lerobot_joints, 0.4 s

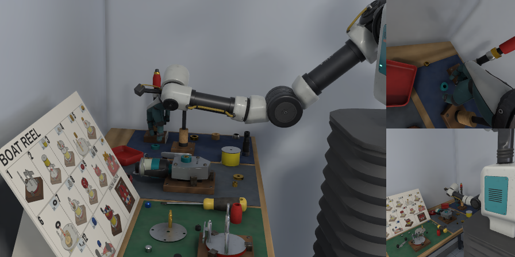R joints 41 6 60 -28 -81 63, 604 -379 851, 0 0 -100, 41 -91 0, 26, tips 15 18 124, 15 75 125, 6 44 74, -10 41 65, -22 39 59. Torso joints 346. Base. Camera 556 1045 1334, -5 -95 -31, -100 3 4
{"j1.pos": 41.0, "j2.pos": 6.1, "j3.pos": 59.7, "j4.pos": -28.1, "j5.pos": -81.0, "j6.pos": 62.7, "grip.pos": 27, "thumb_x.pos": 14.5, "thumb_y.pos": 18.2, "thumb_z.pos": 124.4, "index_x.pos": 15.1, "index_y.pos": 75.3, "index_z.pos": 125.1, "middle_x.pos": 6.5, "middle_y.pos": 43.7, "middle_z.pos": 74.1, "ring_x.pos": -10.0, "ring_y.pos": 40.8, "ring_z.pos": 65.5, "little_x.pos": -21.6, "little_y.pos": 39.3, "little_z.pos": 59.1, "t1.pos": 345.7, "forward.pos": 0.0, "left.pos": 0.0, "turn_left.pos": 0.0}

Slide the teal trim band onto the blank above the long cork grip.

{"j1.pos": 41.2, "j2.pos": 6.8, "j3.pos": 55.8, "j4.pos": -27.7, "j5.pos": -77.5, "j6.pos": 64.0, "grip.pos": 27, "thumb_x.pos": 14.6, "thumb_y.pos": 18.1, "thumb_z.pos": 124.4, "index_x.pos": 15.1, "index_y.pos": 75.3, "index_z.pos": 125.0, "middle_x.pos": 6.5, "middle_y.pos": 43.2, "middle_z.pos": 73.3, "ring_x.pos": -10.0, "ring_y.pos": 40.7, "ring_z.pos": 65.4, "little_x.pos": -20.8, "little_y.pos": 39.3, "little_z.pos": 58.3, "t1.pos": 345.6, "forward.pos": 0.0, "left.pos": 0.0, "turn_left.pos": 0.0}
